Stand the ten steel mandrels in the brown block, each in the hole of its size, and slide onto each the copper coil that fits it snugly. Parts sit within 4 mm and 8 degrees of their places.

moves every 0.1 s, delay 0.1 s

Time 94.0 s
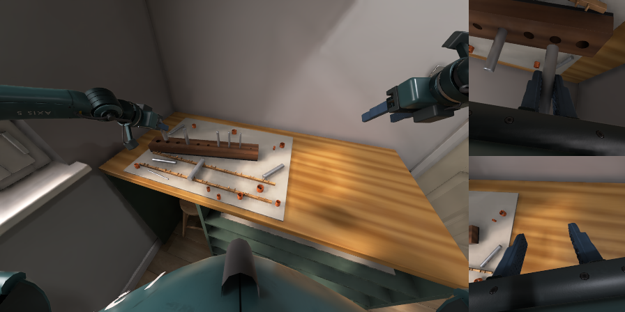C542 R592549338502577564600500497060e635531247 L437580376521571567405501530016e387515279 E501542

hold
hold
L500505499
L499510499e498509502
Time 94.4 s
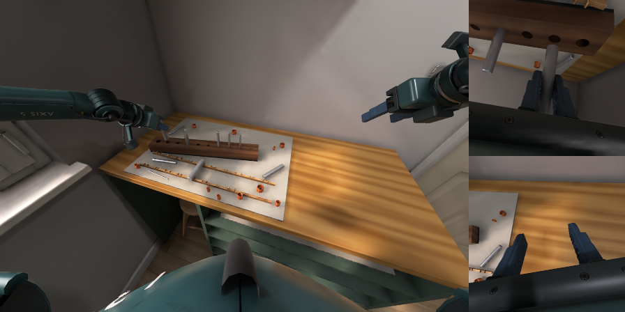C542 R592549338502577564600500497060e635531247 L437580376522571567405500530016e386516279 E501542

L499511500e497512502
L500506502e498510502
L501503503e500507503
L501503503e500507503
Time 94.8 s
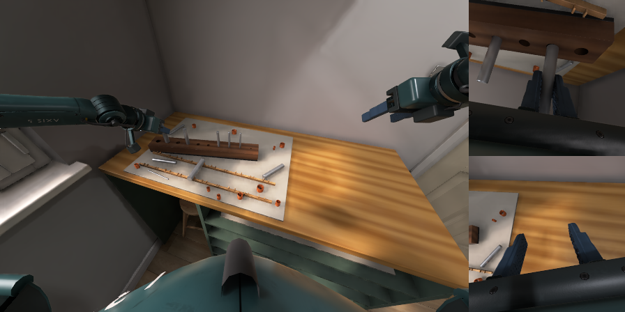C542 R592549338502577564600500497060e635531247 L437584376522571567405501530016e386520280 E501542

L500504502e499507502
L499504500e497508500
hold
hold
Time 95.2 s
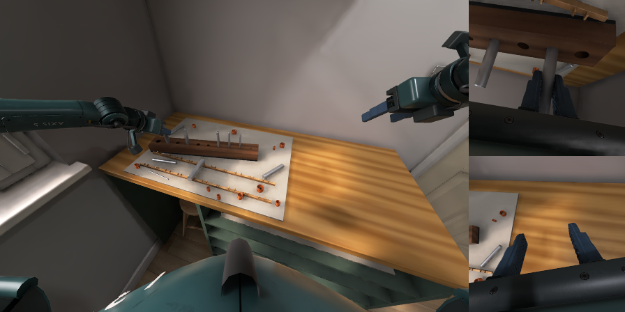C542 R592549338502577564600500497060e635531247 L438586377522571567405501530016e385523281 E501542

hold
L499503499
L499507499e498507500
L499510499500500501500e498511501
L499509500e498510501
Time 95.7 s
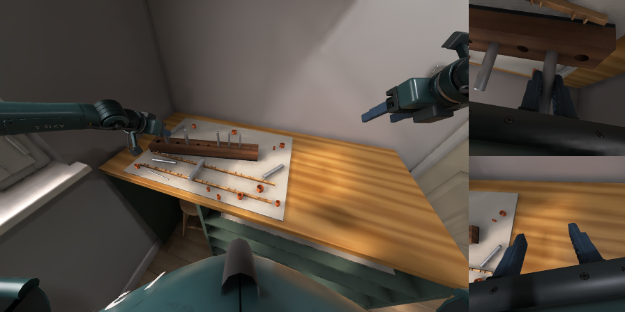C542 R592549338502577564600500497060e635531247 L438587377522571567405501531016e385524281 E501542

L499506500e498508500
L499504500e498508500
L499505500e498507499
L498505500e498507499
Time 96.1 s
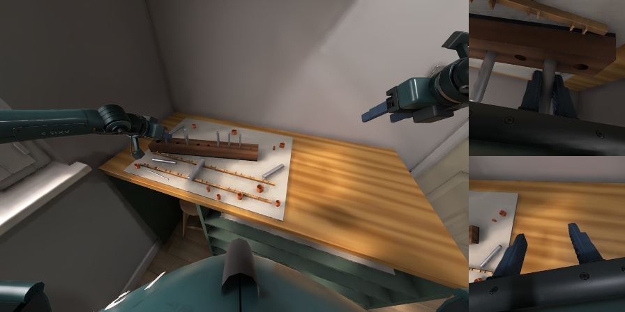C542 R592549338502577564600500497060e635531247 L438590377522571567405500531016e384528281 E501542

hold
hold
hold
L498503500500499501511
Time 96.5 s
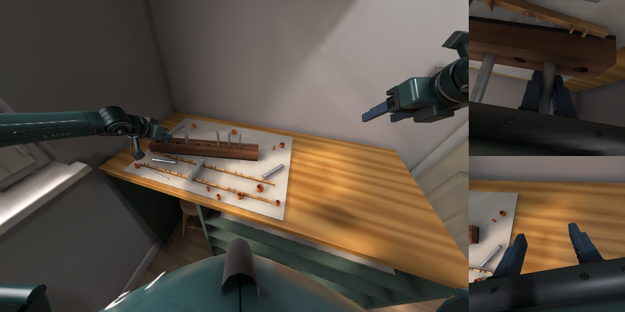C542 R592549338502577564600500497060e635531247 L438591377522570568405500531016e383529281 E501542

hold
hold
hold
L500499498
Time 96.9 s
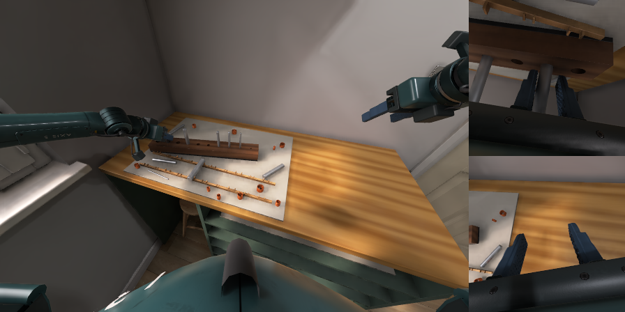C542 R592549338502577564600500497060e635531247 L437592377521570568405500530027e384530281 E501542

L498492491499499498500
L494484484498496495500
L490479478496488486500
L486480477493478477500
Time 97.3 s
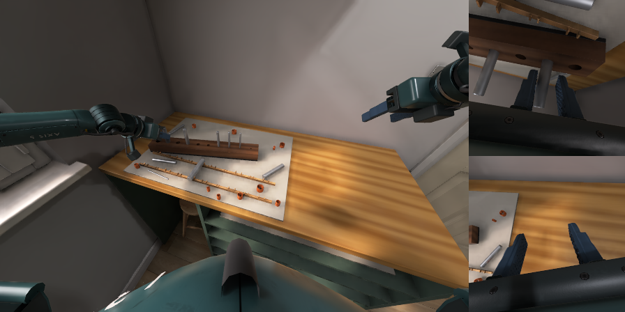C542 R592549338502577564600500497060e635531247 L435586371522571567403509522027e379529275 E501542

L485486482489470468500
L487494491487466464500
L489500498486464462500e495504491
L491503503486464462500e499502498
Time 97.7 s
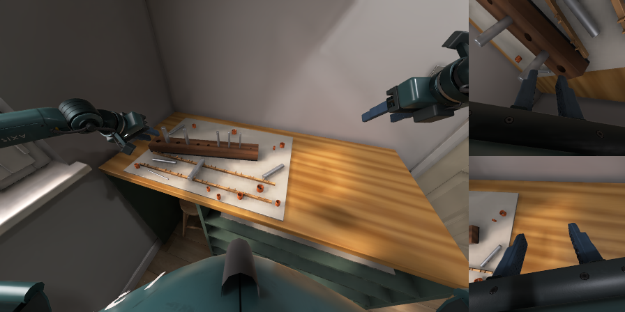C542 R592549338502577564600500497060e635531247 L429583366525571566420554473027e375532267 E501542

L492503508485463462500
L493504512484463462500
L495503517484464463500
L497503522484464463500
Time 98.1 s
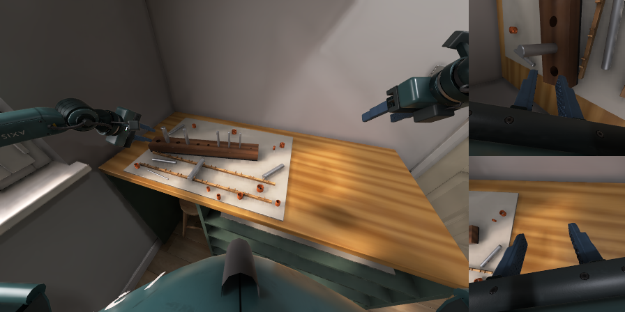C542 R592549338502577564600500497060e635531247 L427584371529571564482570431027e376533269 E501542

L498503526483464463500
L500504530482463464500
L501504533482464465500e518498527
L503506535483465466500
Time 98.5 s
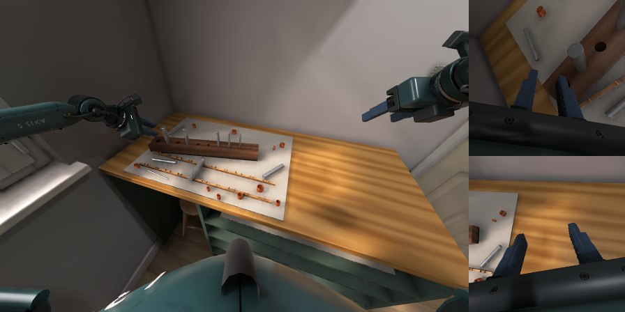C542 R592549338502577564600500497060e635531247 L427586383533571562552541425027e382534279 E501542

L503507535485469470500
L505510531487475476500
L505510524491483484500
L505510517495490491500
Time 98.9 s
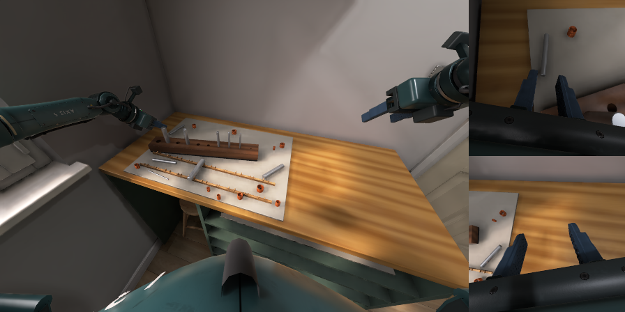C542 R592549338502577564600500497060e635531247 L429589396536571561584503446027e391537290 E501542

L503506509
L501502503
hold
L500500500
L501501501
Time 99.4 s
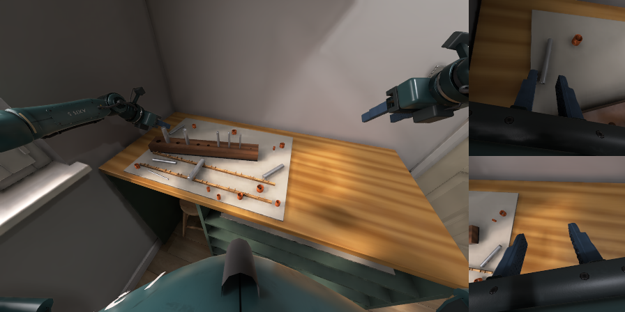C542 R592549338502577564600500497060e635531247 L429591398536571561586500449027e393538292 E501542

L504506506
L507511512
L509516516
L510516517
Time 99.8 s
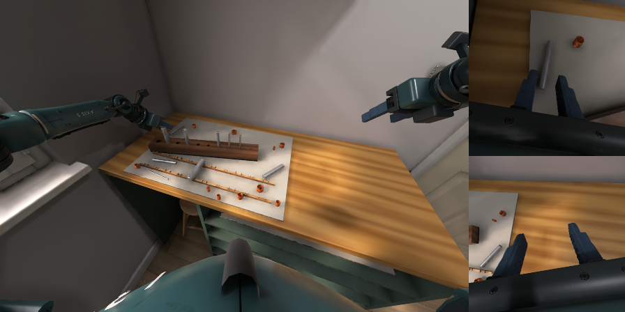C542 R592549338502577564600500497060e635531247 L432595403536571561586500449027e397541296 E501542

L509516515
L508515513
L504513509
L502511505
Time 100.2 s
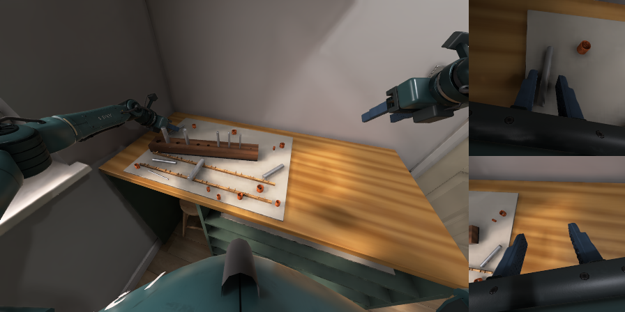C542 R592549338502577564600500497060e635531247 L435600408536571561586500449027e404545300 E501542

hold
L500503500
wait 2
L500503500499501500473
hold
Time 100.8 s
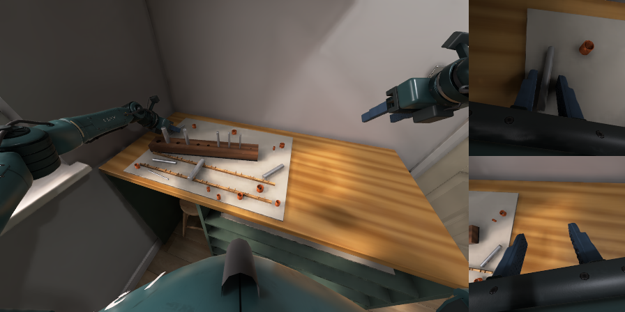C542 R592549338502577564600500497060e635532247 L435602409536570561586500449027e406547302 E501542

hold
L503503499500500500500
hold
hold
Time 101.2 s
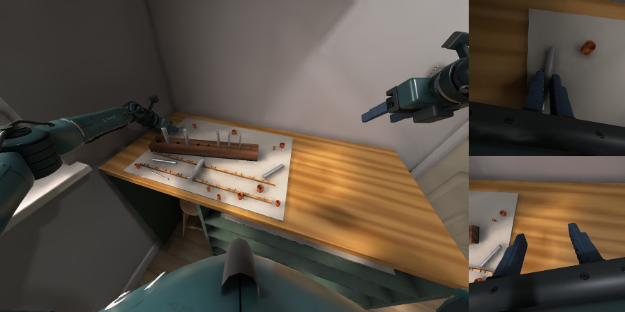C542 R592549338502577564600500497060e635531247 L435602409536570561586501449010e406547302 E501542

hold
hold
L503491499500502501500
L506479499502505505500
L513464498508512513500
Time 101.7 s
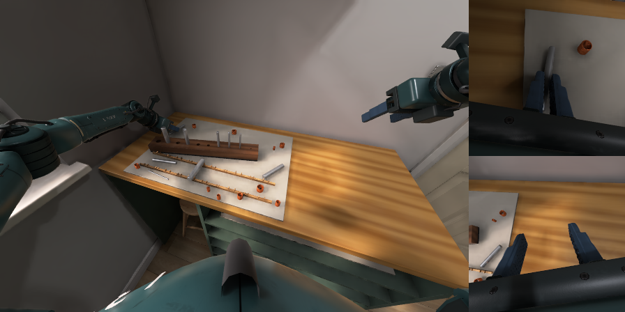C542 R592549338502577564600500497060e635531247 L436600408536571561585502447010e406547301 E501542

L522459495512521522500
L529459493516528530500
L531466491516531533500
L532471488516533535500e502472497
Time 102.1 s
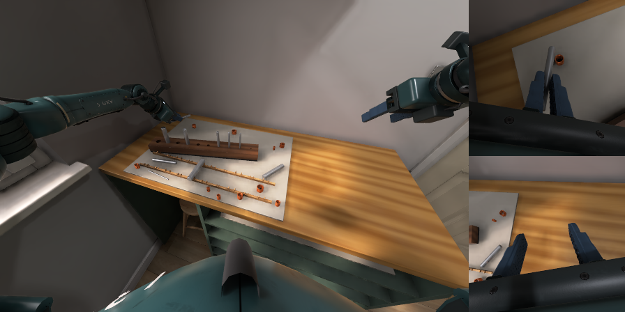C542 R592549338502577564600500497060e635531247 L447583405531571564551544426010e404533300 E501542

L532476485516534537500e504471497
L531482481516534538500
L530488477514533537500
L528492472513533538500
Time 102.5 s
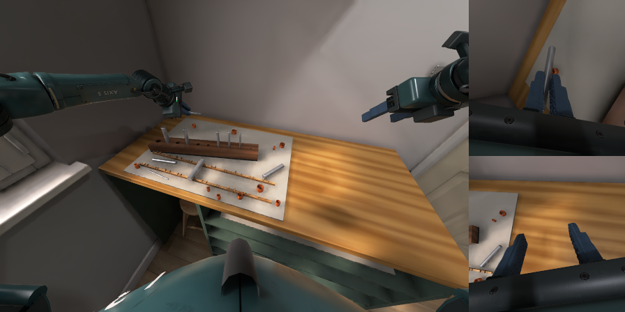C542 R592549338502577564600500497060e635531247 L459575397524571566482571431010e405522299 E501542

L525496468512533538500
L523499464511532537500
L522502461509532537500
L521503459508532537500e503485495
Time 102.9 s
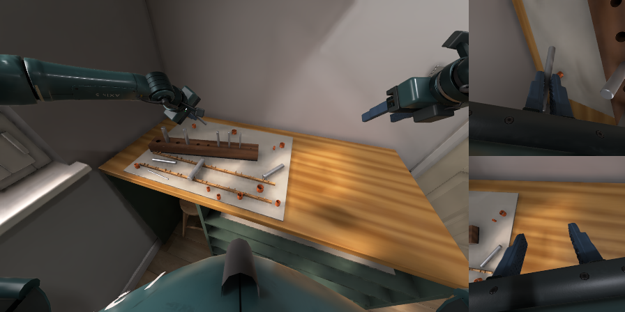C542 R592549338502577564600500497060e635531247 L468574385518570569428557461010e406516297 E501542

L520503460508531537500
L517505466506526532500e506491500
L514506474504522526500e508496503
L510508487502515518500e508500505
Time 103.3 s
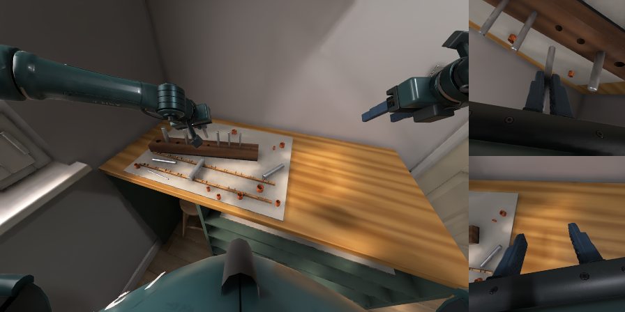C542 R592549338502577564600500497060e635532247 L475576369511571570401514502010e408510295 E501542

L507508498502509511500
L504505502501504505500
hold
L500500500500500500500
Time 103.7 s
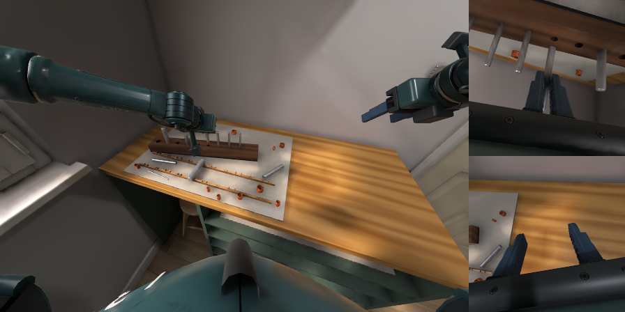C542 R592549338502577564600500497060e635531247 L478579368510571570401500514010e411510297 E501542

hold
L500501499
L499506498
L498511498
L498510499
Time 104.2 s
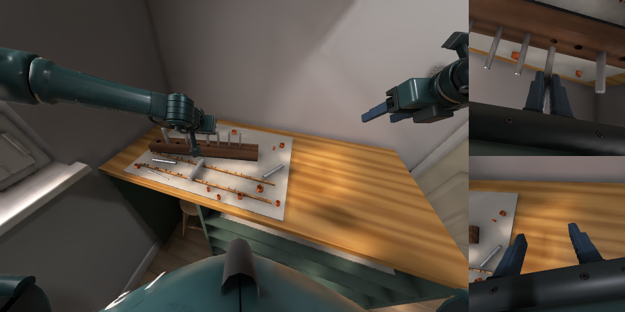C542 R592549338502577564600500497060e635532247 L477581367510571570401500514010e410511298 E501542

L499506502
L500504503
L501504503
L501505501
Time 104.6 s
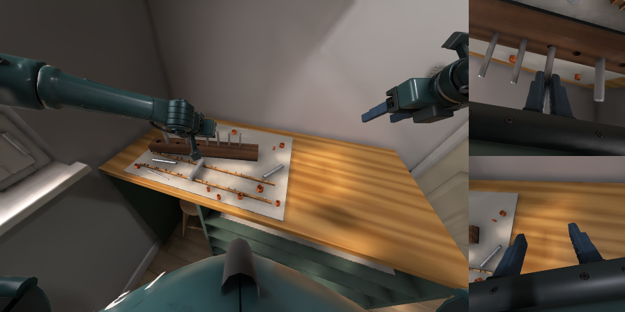C542 R592549338502577564600500497060e635531247 L477583368510570570401500514010e411512299 E501542

L500506500
hold
L499500500
hold
hold
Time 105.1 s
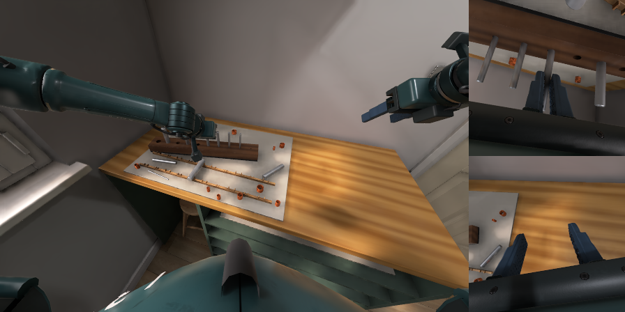C542 R592549338502577564600500497060e635532247 L477585368510571570401500514010e411513299 E501542

L500504500
L500507499
L500510499
L499509500
L499507500
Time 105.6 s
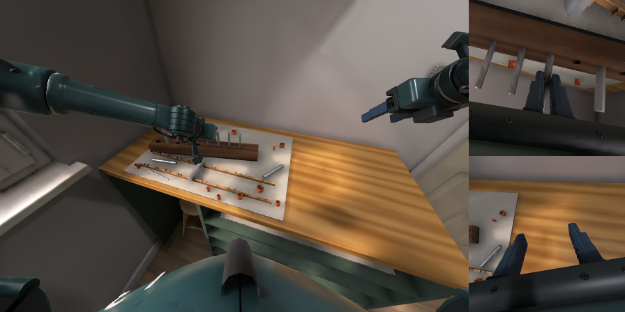C542 R592549338502577564600500497060e635531247 L477588368510571570401500514010e411515300 E501542

L499505500
L499505500
L499505500
hold
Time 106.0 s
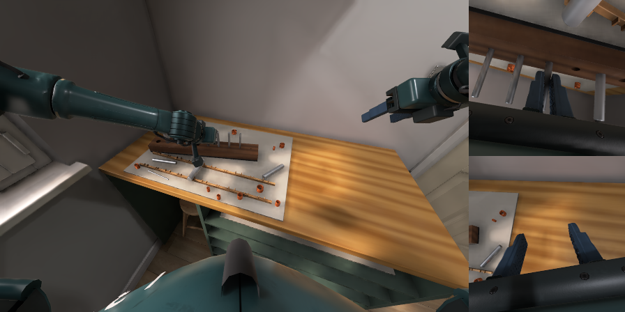C542 R592549338502577564600500497060e635531247 L477590368510571570401500514010e411516300 E501542

hold
L499503500499500501520
hold
hold
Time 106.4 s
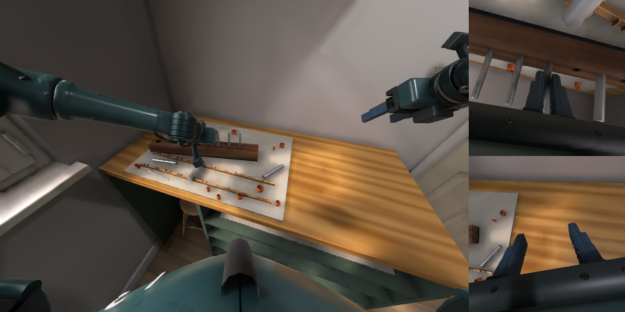C542 R592549338502577564600500497060e635532247 L477590368510570570401500514010e411517300 E501542

hold
L501500500
hold
L500499499
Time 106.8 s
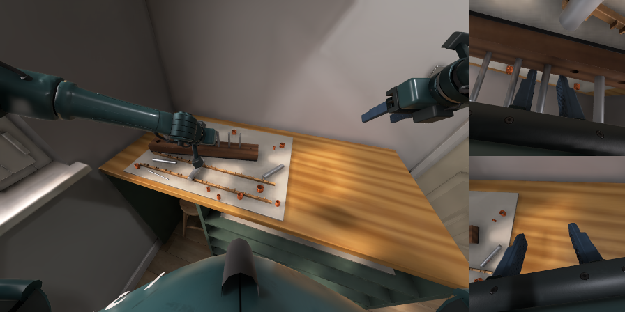C542 R592549338502577564600500497060e635532247 L477591368510571570401500514030e411517301 E501542

L499492491500499498500
L497484482500496495500
L495479473498487487500
L493479467495478477500e476497483
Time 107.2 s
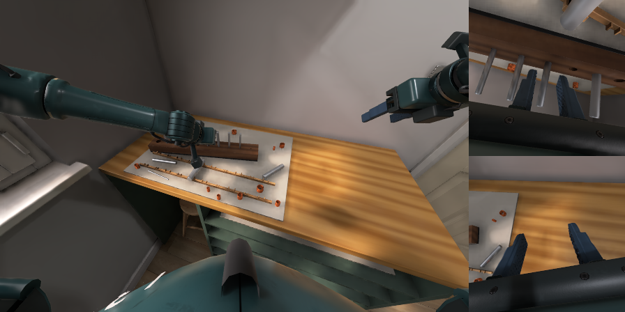C542 R592549338502577564600500497060e635531247 L476586363510570570401505510030e407515297 E501542

L493486468493470468500e473505484
L493494473492465463500e475515488
L493501479492464462500e479521491
L493503481491463462500
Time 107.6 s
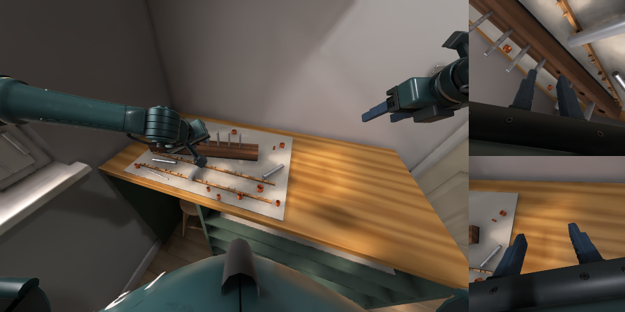C542 R592549338502577564600500497060e635532247 L473581351513572568419547466030e396520292 E501542

L494504482490463463500
L494504482490462463500
L494504482490462463500
L493504482489462463500e486515488
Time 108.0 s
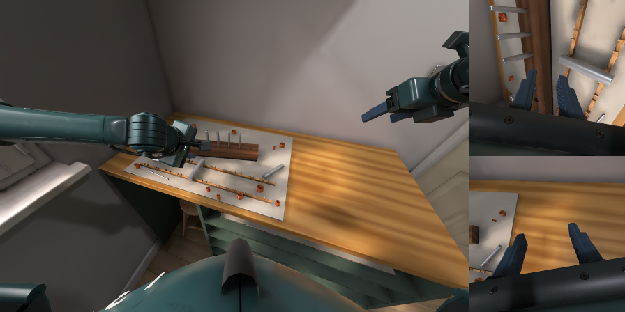C542 R592549338502577564600500497060e635531247 L471583343516574566481568429030e389529288 E501542

L493504482489461464500
L494504482488460464500
L494505483488461464500
L495506484488462465500
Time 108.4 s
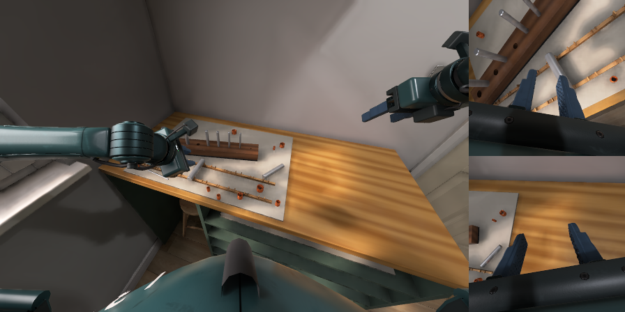C542 R592549338502577564600500497060e635531247 L468584336519575563553546429030e384535283 E501542

L496508488489466470500
L498510493491472476500
L499512499493480483500e498508498
L501512503496488489500e501504502
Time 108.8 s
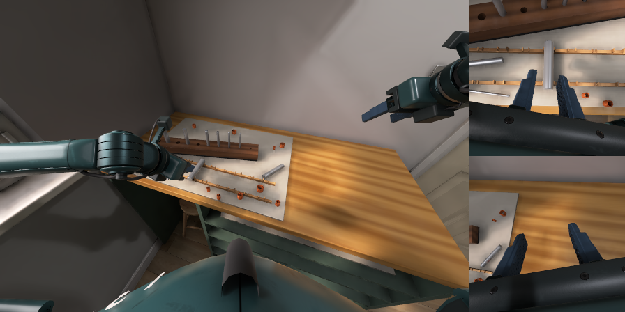C542 R592549338502577564600500497060e635531247 L467587331521576561589511455030e382540280 E501542

L501508504498494495500e502503502
hold
hold
hold
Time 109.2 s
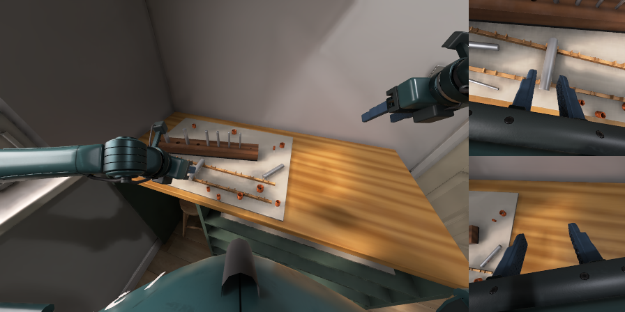C542 R592549338502577564600500497060e635531247 L467590332522577560594500466030e382542280 E501542

L503506505500501501504
L506512509
L507517513500500500500
L507518514
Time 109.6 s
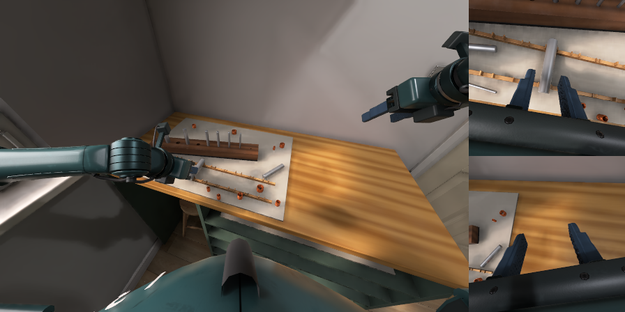C542 R592549338502577564600500497060e635531247 L468592334522577560594500465034e383543282 E501542

L506518514
L505516511
L503513507
L502511504
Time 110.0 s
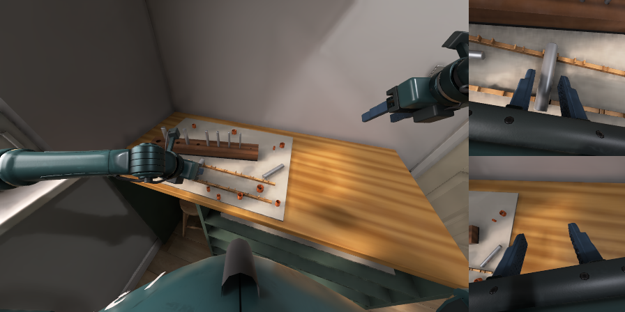C542 R592549338502577564600500497060e635531247 L471600340522577560594500466034e387546286 E501542

L500507502
hold
hold
L500502501500500500466
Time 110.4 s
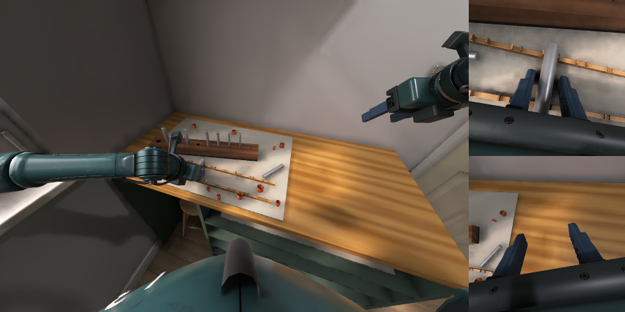C542 R592549338502577564600500497060e635531247 L471602341522576561594500466034e387548287 E501542

hold
hold
hold
hold
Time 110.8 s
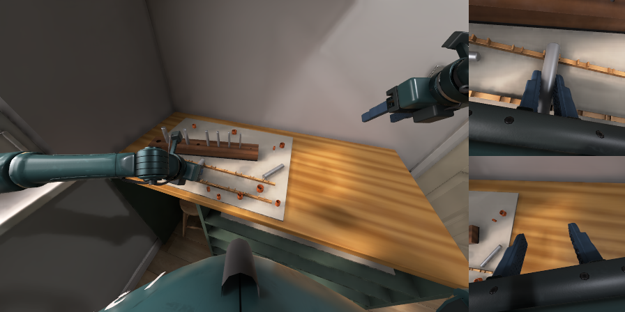C542 R592549338502577564600500497060e635531247 L471602341522576561594500466018e387548287 E501542

hold
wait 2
L500491500e501492501
L499479501500502502500
L493465506504512509500
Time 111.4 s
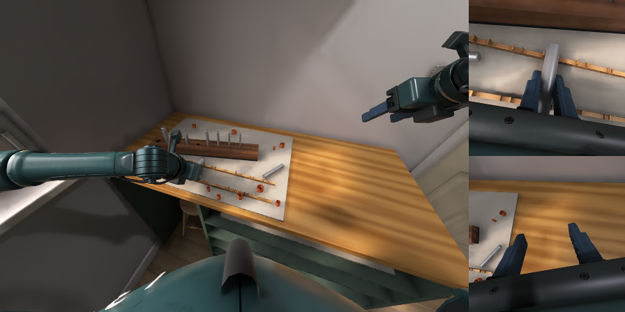C542 R592549338502577564600500497060e635531247 L471600341522577560594500465018e387547287 E501542

L486459510508522517500
L479460515512530524500
L476466517513535529500e488478483
L475473518514537531500e488482482
